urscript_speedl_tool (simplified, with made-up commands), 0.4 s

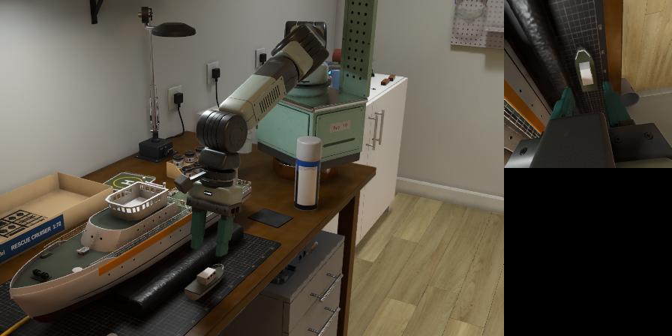R -73 547 1000, -10 98 -17, 87 0 -50, 46. Camera 641, 1 36 93, 100 -2 0

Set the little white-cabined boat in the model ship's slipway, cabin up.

speedl(in_tool([0.000, -0.002, 0.014, 0.00, 0.00, 0.01]), a=5)
rq_move(130)
